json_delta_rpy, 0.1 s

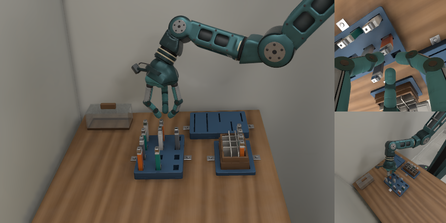R 519 272 110, -1 0 -100, -25 -97 0, 21, tips 0 -19 152, 16 9 152, -17 10 153. Base. Camera -398 1017 686, 69 -57 -44, -66 -75 -6

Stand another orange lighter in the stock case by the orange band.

{"arm": {"position": {"x": 1.7, "y": 1.2, "z": -6.7}}}
